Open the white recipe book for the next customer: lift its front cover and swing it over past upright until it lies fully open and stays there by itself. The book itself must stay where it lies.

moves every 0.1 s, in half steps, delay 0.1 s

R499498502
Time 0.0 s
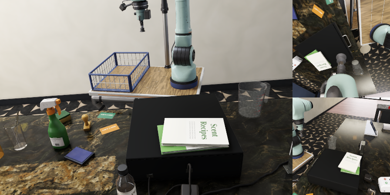C528 R491563530500600500528500596040e545517606

R502502491
R507506475500498500500
R514512455500494500500
R521518437500492500500
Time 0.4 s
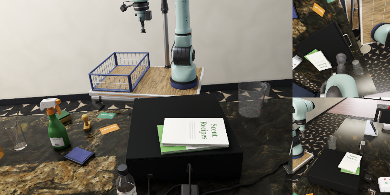C528 R492564526500600500527500596040e545517605

R527522423500492500500
R530526413498492499500
R529528408498490499500
R531530409500490500500
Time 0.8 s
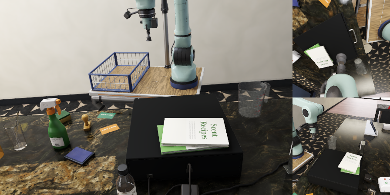C528 R498570508500600500521500598040e542517593

R531530409500490500500
R531532409497490500500
R529534410497490500500
R531534412500490500500
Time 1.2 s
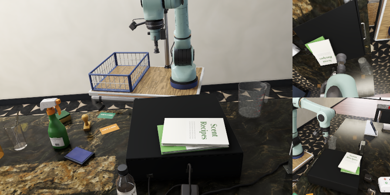C528 R504576490500600500514500599040e539520577

R528536412500490500500
R530538413498490499500e490534424
R529540415498492499500
R527542416497492500500
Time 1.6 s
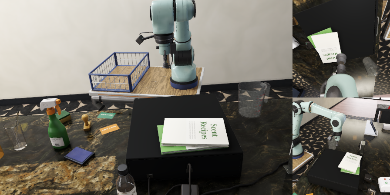C528 R512586467500600501505499600040e538527559

R529544415499490502500
R529546418500490500500
R528552419498490499500
R525552422498490499500
